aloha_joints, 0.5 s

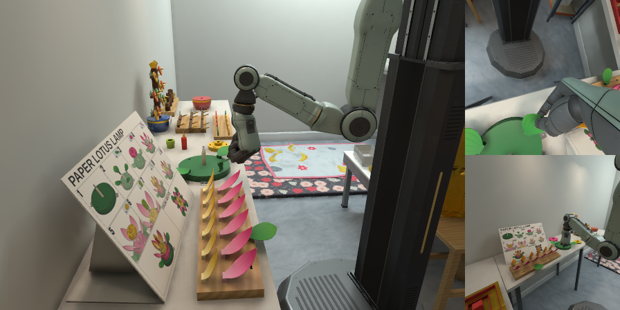R joints 16 -4 122 5 -113 -138, 426 -123 85, 42 -47 -78, -37 69 -61, 0, tips 20 46 149, 22 63 150, 8 53 80, -13 50 71. Torso joints 650. Base. Camera 624 878 517, -18 -91 -38, -98 19 0
[0.283, -0.075, 2.132, 0.081, -1.966, -2.402, 0.00, 0.020, 0.046, 0.149, 0.022, 0.063, 0.150, 0.008, 0.053, 0.080, -0.013, 0.050, 0.071, 0.650, 0.000, 0.000, 0.000]

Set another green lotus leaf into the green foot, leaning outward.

[0.293, -0.069, 2.075, 0.098, -1.941, -2.413, 0.00, 0.020, 0.050, 0.147, 0.023, 0.058, 0.149, 0.008, 0.054, 0.080, -0.013, 0.050, 0.071, 0.650, 0.000, 0.000, 0.000]
